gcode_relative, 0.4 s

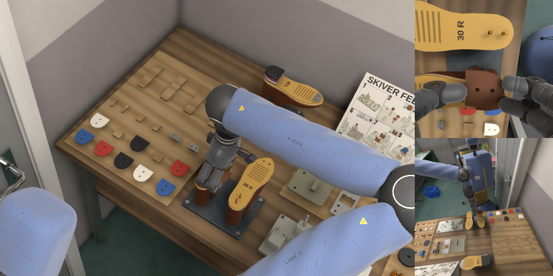R 593 -239 183, 1 1 -100, -96 29 -1, 41, tips 0 -33 159, 15 31 160, -15 31 160. Base. Camera -167 -329 1384, 58 10 -81, 28 -96 8

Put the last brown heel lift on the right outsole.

G91 G1 X-27.1 Y-54.1 Z-6.9 A0.0 B0.0 C0.0 S26.4
